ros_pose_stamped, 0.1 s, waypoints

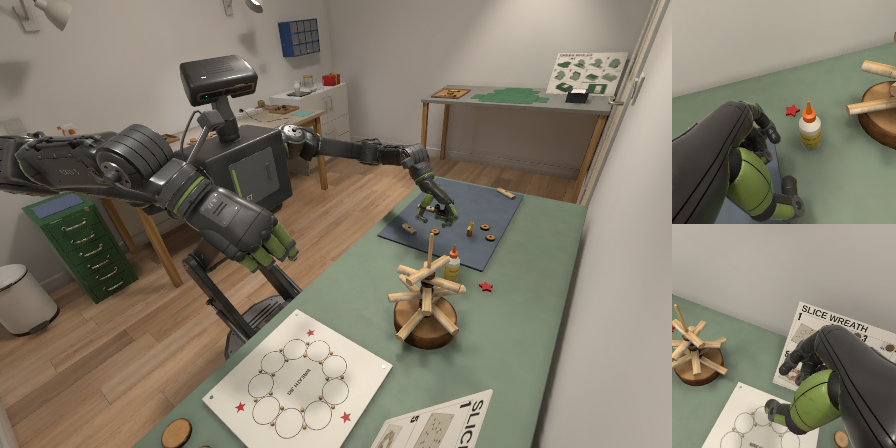R 521 -298 378, 1 43 -90, 100 0 1, 18, tips 15 23 124, 15 70 125, 6 43 75, -10 40 66, -21 39 60. L 575 224 127, 4 -44 -89, -100 -8 -1, 24, tips 16 -20 106, 16 -75 108, 6 -44 73, -10 -40 65, -21 -39 59. Base. Camera 841 -543 671, -53 64 -55, 80 59 -9
right_pose: {position: {x: 0.5205, y: -0.2985, z: 0.3782}, orientation: {x: -0.690, y: -0.689, z: -0.160, w: 0.151}}
right_gripper: {position: 0.0182}
right_thumb: {thumb_x: 0.0149, thumb_y: 0.0235, thumb_z: 0.1241}
right_index: {index_x: 0.0153, index_y: 0.0699, index_z: 0.1253}
right_middle: {middle_x: 0.0062, middle_y: 0.0435, middle_z: 0.0747}
right_ring: {ring_x: -0.0097, ring_y: 0.0401, ring_z: 0.0660}
right_little: {little_x: -0.0212, little_y: 0.0393, little_z: 0.0596}
left_pose: {position: {x: 0.5748, y: 0.2236, z: 0.1270}, orientation: {x: 0.715, y: -0.660, z: 0.171, w: 0.153}}
left_gripper: {position: 0.0244}
left_thumb: {thumb_x: 0.0162, thumb_y: -0.0200, thumb_z: 0.1064}
left_index: {index_x: 0.0162, index_y: -0.0752, index_z: 0.1077}
left_middle: {middle_x: 0.0060, middle_y: -0.0435, middle_z: 0.0733}
left_ring: {ring_x: -0.0098, ring_y: -0.0402, ring_z: 0.0654}
left_little: {little_x: -0.0212, little_y: -0.0387, little_z: 0.0593}
base: {forward: 0.0000, left: 0.0000, turn_left: 0.000}

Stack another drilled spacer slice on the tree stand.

right_pose: {position: {x: 0.5205, y: -0.2985, z: 0.3782}, orientation: {x: -0.688, y: -0.690, z: -0.163, w: 0.152}}
right_gripper: {position: 0.0179}
right_thumb: {thumb_x: 0.0148, thumb_y: 0.0237, thumb_z: 0.1244}
right_index: {index_x: 0.0151, index_y: 0.0701, index_z: 0.1253}
right_middle: {middle_x: 0.0060, middle_y: 0.0434, middle_z: 0.0740}
right_ring: {ring_x: -0.0098, ring_y: 0.0399, ring_z: 0.0659}
right_little: {little_x: -0.0215, little_y: 0.0394, little_z: 0.0597}
left_pose: {position: {x: 0.5533, y: 0.2699, z: 0.0970}, orientation: {x: 0.746, y: -0.624, z: 0.179, w: 0.149}}
left_gripper: {position: 0.0246}
left_index: {index_x: 0.0162, index_y: -0.0736, index_z: 0.1075}
left_middle: {middle_x: 0.0060, middle_y: -0.0436, middle_z: 0.0745}
left_ring: {ring_x: -0.0099, ring_y: -0.0403, ring_z: 0.0666}
left_little: {little_x: -0.0210, little_y: -0.0385, little_z: 0.0596}
base: {forward: 0.0001, left: -0.0004, turn_left: 0.001}
